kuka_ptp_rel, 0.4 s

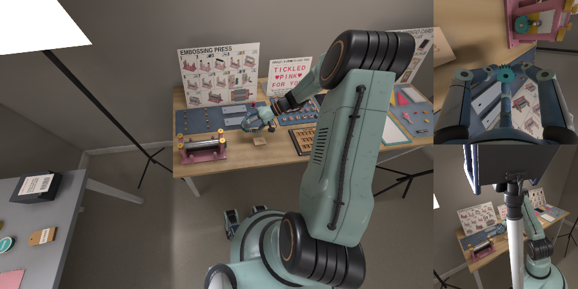R joints 21 43 99 54 69 -115, 450 4 74, -2 78 -63, 59 52 62, 28, tips 0 -22 145, 19 10 145, -19 11 146. Torso joints 267. Base. Camera 37 201 694, 47 -7 -88, -14 -99 0

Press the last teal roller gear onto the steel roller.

PTP_REL {A1 1.17, A2 8.26, A3 3.39, A4 9.17, A5 15.13, A6 2.82}
GRIP(13.0)
